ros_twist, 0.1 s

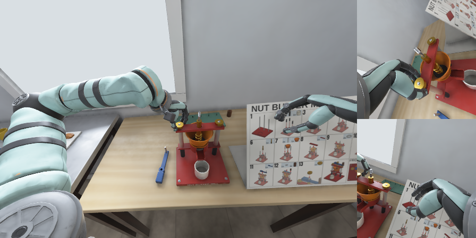R 485 -72 1108, -1 51 -86, 93 32 18, 26, tips 13 20 105, 20 59 105, 6 59 105. L 445 207 1045, 0 -1 -100, -98 20 0, 32, tips 13 -17 104, 18 -61 105, 3 -62 105. Base. Head 28 29. Camera 173 43 1325, 66 41 -63, 46 -88 -9

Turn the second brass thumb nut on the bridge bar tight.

right_twist: {linear: {x: 0.000, y: 0.000, z: 0.000}, angular: {x: 0.00, y: 0.00, z: 0.00}}
right_gripper: {position: 0.026}
right_thumb: {thumb_x: 0.000, thumb_y: 0.000, thumb_z: 0.000}
right_index: {index_x: 0.000, index_y: 0.000, index_z: 0.000}
right_middle: {middle_x: 0.000, middle_y: 0.000, middle_z: 0.000}
left_twist: {linear: {x: -0.076, y: -0.088, z: 0.005}, angular: {x: 0.00, y: 0.00, z: 0.00}}
left_gripper: {position: 0.032}
left_thumb: {thumb_x: 0.000, thumb_y: 0.000, thumb_z: 0.000}
left_index: {index_x: 0.000, index_y: 0.000, index_z: 0.000}
left_middle: {middle_x: 0.000, middle_y: 0.000, middle_z: 0.000}
cmd_vel: {linear: {x: 0.000, y: 0.000}, angular: {z: 0.00}}
head: {pan: 0.00, tilt: 0.00}
